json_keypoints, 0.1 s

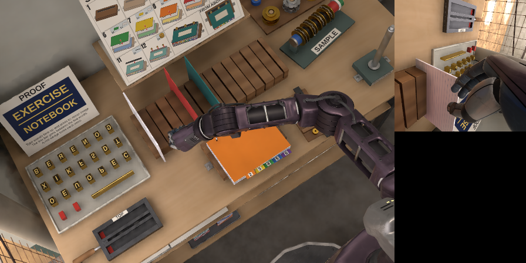R 624 63 189, 76 -6 -64, -15 95 -26, 13, tips 12 27 104, 20 53 105, 5 52 105, -9 34 55, -18 33 50. Base. Camera 140 264 1413, 34 -18 -92, -64 -76 -9
{"arm": {"points": [532.8, 69.4, 266.0, 626.9, 46.9, 193.2, 621.8, 78.6, 184.4], "thumb": [12.2, 26.6, 103.9], "index": [19.6, 52.7, 105.3], "middle": [5.2, 52.4, 105.1], "ring": [-8.6, 33.9, 55.4], "little": [-18.3, 32.8, 49.9]}, "base": [0.0, 0.0, 0.000]}

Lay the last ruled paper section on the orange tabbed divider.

{"arm": {"points": [566.7, 95.6, 281.1, 652.1, 69.9, 199.1, 650.7, 103.0, 194.1], "thumb": [12.1, 26.5, 104.0], "index": [19.6, 52.6, 105.3], "middle": [5.1, 52.8, 105.1], "ring": [-8.7, 34.0, 55.4], "little": [-18.1, 32.8, 50.0]}, "base": [0.1, 0.2, 0.000]}
